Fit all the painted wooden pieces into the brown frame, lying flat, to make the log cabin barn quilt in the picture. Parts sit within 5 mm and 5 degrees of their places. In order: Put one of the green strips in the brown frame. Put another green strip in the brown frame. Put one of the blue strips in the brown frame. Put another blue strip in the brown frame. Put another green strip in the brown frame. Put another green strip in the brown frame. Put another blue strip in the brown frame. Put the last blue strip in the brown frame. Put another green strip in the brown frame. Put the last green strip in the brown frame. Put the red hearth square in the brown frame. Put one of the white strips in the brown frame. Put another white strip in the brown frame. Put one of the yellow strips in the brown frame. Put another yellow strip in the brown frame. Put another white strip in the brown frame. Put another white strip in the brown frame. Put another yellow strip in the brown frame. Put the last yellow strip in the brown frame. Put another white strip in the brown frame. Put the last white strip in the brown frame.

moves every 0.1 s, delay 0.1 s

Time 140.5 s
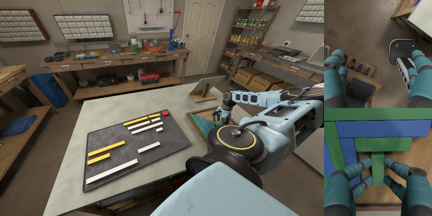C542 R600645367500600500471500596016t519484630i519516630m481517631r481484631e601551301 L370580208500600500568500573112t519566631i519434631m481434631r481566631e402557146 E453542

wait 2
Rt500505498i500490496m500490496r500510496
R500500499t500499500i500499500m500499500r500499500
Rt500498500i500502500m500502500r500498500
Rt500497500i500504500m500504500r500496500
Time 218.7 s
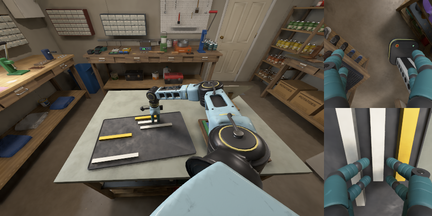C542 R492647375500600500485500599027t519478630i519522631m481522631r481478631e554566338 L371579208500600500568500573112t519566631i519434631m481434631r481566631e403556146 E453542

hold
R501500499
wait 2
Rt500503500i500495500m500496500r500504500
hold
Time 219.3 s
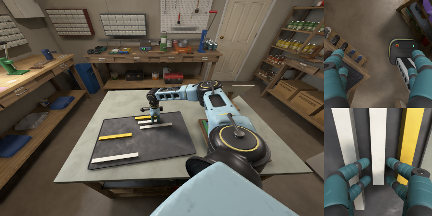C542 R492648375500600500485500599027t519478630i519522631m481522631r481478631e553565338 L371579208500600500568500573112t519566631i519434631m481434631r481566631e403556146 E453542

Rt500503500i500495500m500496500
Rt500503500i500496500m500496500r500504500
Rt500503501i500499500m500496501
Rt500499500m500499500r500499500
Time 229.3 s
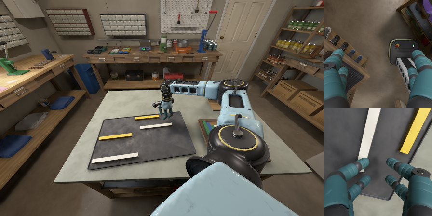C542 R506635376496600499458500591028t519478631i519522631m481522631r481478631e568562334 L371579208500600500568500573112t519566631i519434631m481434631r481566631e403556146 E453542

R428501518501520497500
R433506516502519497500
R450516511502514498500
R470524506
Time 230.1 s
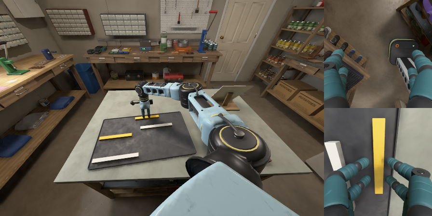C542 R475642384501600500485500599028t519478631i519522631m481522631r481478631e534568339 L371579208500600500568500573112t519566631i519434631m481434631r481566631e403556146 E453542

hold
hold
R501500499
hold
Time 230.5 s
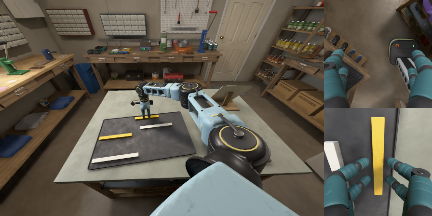C542 R475642384501600500485500599028t519478631i519522631m481522631r481478631e534568339 L371579208500600500568500573112t519566631i519434631m481434631r481566631e403556146 E453542

R501503499
R501508500500501501500
R501514500
R501517500
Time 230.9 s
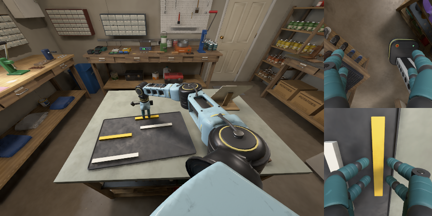C542 R475644384500600500486500599028t519478631i519522631m481522631r481478631e534569339 L371579208500600500568500573112t519566631i519434631m481434631r481566631e403556146 E453542

R502515499
hold
hold
hold
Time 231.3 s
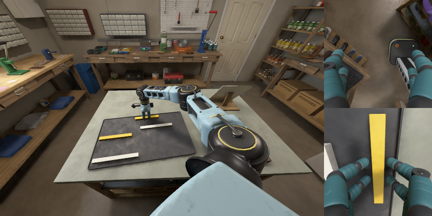C542 R476648384500600500486500599028t519478631i519522631m481522631r481478631e533571338 L371579208500600500568500573112t519566631i519434631m481434631r481566631e403556146 E453542

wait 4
R502500500
hold
hold
R501499499
hold
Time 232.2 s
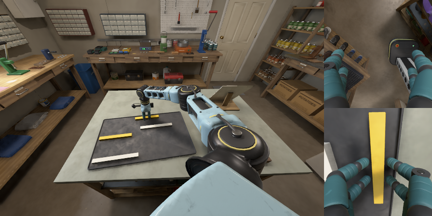C542 R476648384500600500486500599028t519478631i519522631m481522631r481478631e533571338 L371579208500600500568500573112t519566631i519434631m481434631r481566631e403556146 E453542

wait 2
Rt500505500i500495500m500496500r500505500
hold
Ri500495500m500496500r500505500
Rt500504500i500495500m500496500r500505500
Rt500502499i500497499m500497499r500503499
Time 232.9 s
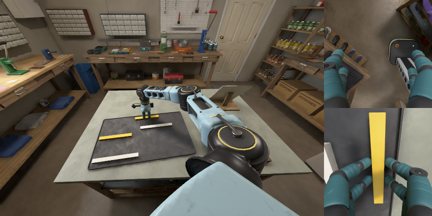C542 R476648384500600500486500599020t519482631i519518631m481519631r481482631e533571338 L371579208500600500568500573112t519566631i519434631m481434631r481566631e403556146 E453542

Rt500507497i500489496m500490496r500510496
Rt500511495i500482492m500483493r500517492
Rt500512496i500481492m500481493r500519492
R501492499t500511496m500482493
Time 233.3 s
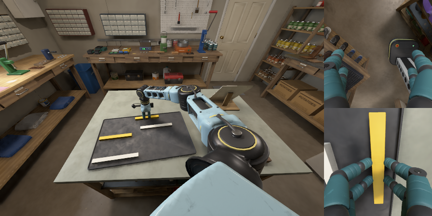C542 R476648384500600500486500599016t519484630i519517631m481517630r481484630e533571338 L371579208500600500568500573112t519566631i519434631m481434631r481566631e403556146 E453542

R501479499e504489502
R507467499e513483504
R518460498e526479504
R535465496499501500500
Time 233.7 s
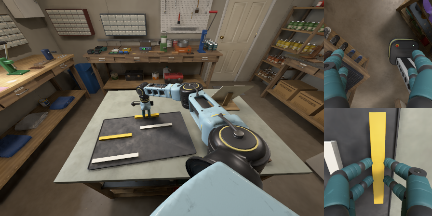C542 R477642384500600500486499599016t519484630i519517631m481517630r481484630e535568339 L371579208500600500568500573112t519566631i519434631m481434631r481566631e403556146 E453542

R552476494
R564489493499502500500
R571496492
R573499492499502500500
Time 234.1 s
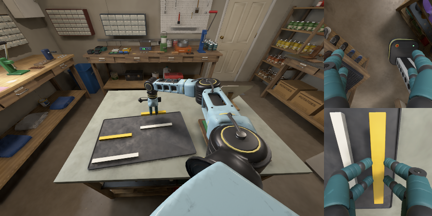C542 R491635383499600500487500599016t519484630i519517631m481517630r481484630e550563339 L371579208500600500568500573112t519566631i519434631m481434631r481566631e403556146 E453542

R574500491499502500500
R574500491
R574500491499502499500
R574500491500502499500
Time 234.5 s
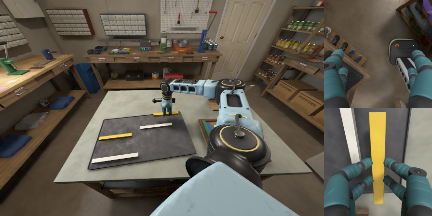C542 R514635380499600500489500599016t519484630i519517631m481517630r481484630e569561333 L371579208500600500568500573112t519566631i519434631m481434631r481566631e403556146 E453542

R574500491500502499500
R574500491500502500500
R573500491499502500500
R573500491499502500500e533491468
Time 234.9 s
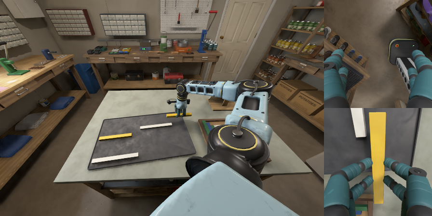C542 R536635378499600501491499600016t519484630i519517631m481517630r481484630e584558324 L370579208500600500568500573112t519566631i519434631m481434631r481566631e402556146 E453542

R573499491e530493468
R573499492500502499500
R572499491
R572500491500502499500
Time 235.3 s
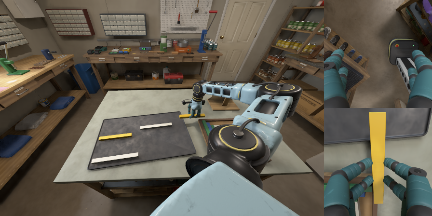C542 R559635375499600500493500600016t519484630i519517631m481517630r481484630e594555313 L370579208500600500568500573112t519566631i519434631m481434631r481566631e402557147 E453542

R573500491500502500500
R572500491500503500500
R573500491e512499479
R573500491500502499500e510502481
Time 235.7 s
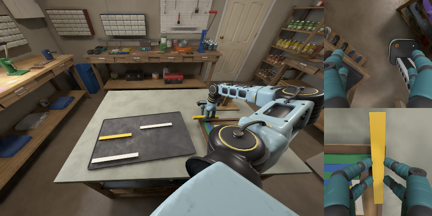C542 R581635373499600500495500600016t519484630i519517631m481517630r481484630e600552305 L370579208500600500568500573112t519566631i519434631m481434631r481566631e402557147 E453542

R572500491500502499500
R564504492
R548511494
R530514496
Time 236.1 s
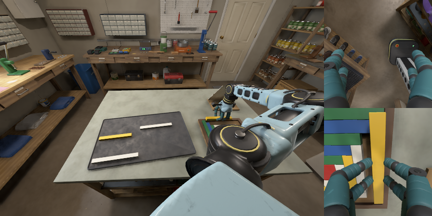C542 R603636371499600500497500600016t519484630i519517631m481517630r481484630e602553300 L370579208500600500568500573112t519566631i519434631m481434631r481566631e402557147 E453542

hold
R506505499
R502501499
hold
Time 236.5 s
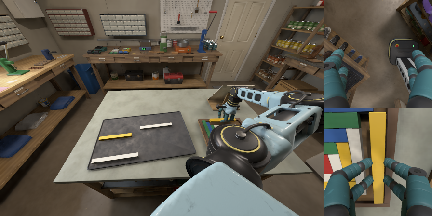C542 R608639370499600500497500600016t519484630i519517631m481517630r481484630e602554300 L370579208500600500568500573112t519566631i519434631m481434631r481566631e402557147 E453542

hold
R499505500500501500500
R498510500
R498512501
R499510500
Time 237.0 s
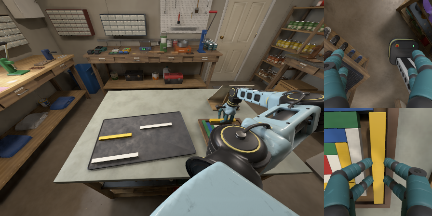C542 R608641370500600500498500600016t519484630i519517631m481517630r481484630e602555301 L370579208500600500568500573112t519566631i519434631m481434631r481566631e402557147 E453542

hold
R500503499
hold
hold
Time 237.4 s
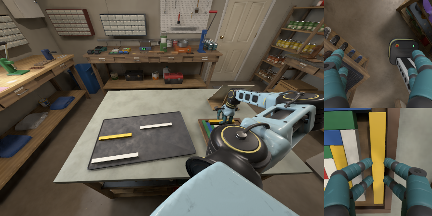C542 R608643370500600500498500600016t519484630i519517631m481517630r481484630e601555302 L370579208500600500568500573112t519566631i519434631m481434631r481566631e402557147 E453542

hold
Rt500505499i500490497m500491497r500509497
Rt500499500i500499500m500499500r500499500
Rt500498500i500502500m500502500r500498500
Rt500497500i500504500m500504500r500497500
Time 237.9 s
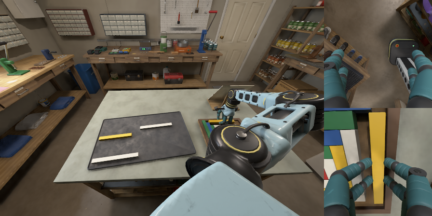C542 R608644370500600500498500600017t519483631i519517631m481517631r481483631e601555302 L370579208500600500568500573112t519566631i519434631m481434631r481566631e402557147 E453542

hold
hold
hold
hold
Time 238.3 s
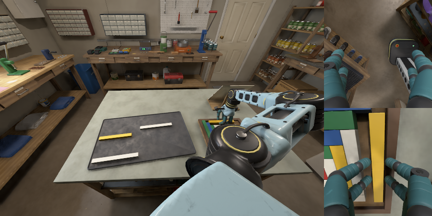C542 R608644370500600500498500600023t519480631i519520631m481520631r481480631e601555302 L370579208500600500568500573112t519566631i519434631m481434631r481566631e402557147 E453542

R501498500493500500500i500501500
R501496503481500499500
R500495501476499499500r500499500
R498495497481499499500t500499500i500501500
R497497490r500499500
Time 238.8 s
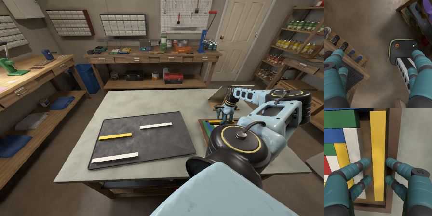C542 R608643371500599486498514599024t519480631i519521631m481521631r481480631e597557310 L370579208500600500568500573112t519566631i519434631m481434631r481566631e402557147 E453542

R498498483
R499498481
R497498484
R496499490r500499500
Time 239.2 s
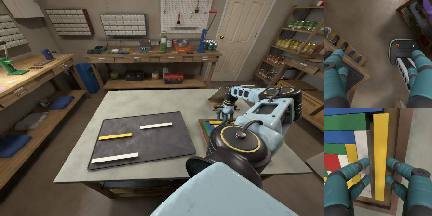C542 R607642367501597477497523597026t519479631i519521631m481521631r481479631e596557310 L370579208500600500568500573112t519566631i519434631m481434631r481566631e402556146 E453542

Rm500501500
hold
hold
hold
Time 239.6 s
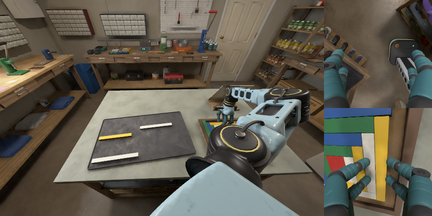C542 R606642364501597477497523597026t519479631i519522631m481522631r481479631e598556308 L370579208500600500568500573112t519566631i519434631m481434631r481566631e402557147 E453542

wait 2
R498488500
R492478500m500499500
R475475498501500500500t500499500
R456480495502499501500
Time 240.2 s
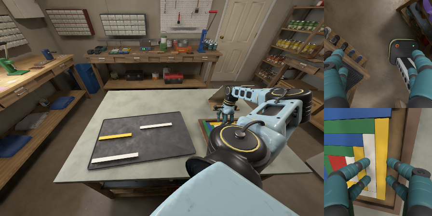C542 R606640365501597477497523597026t519479631i519522631m481522631r481478631e598555307 L370579208500600500568500573112t519566631i519434631m481434631r481566631e402557146 E453542

R440488492503499501500
R432493491503499501500
R428497490503499501500m500501500e501501499
R427498490502499501500
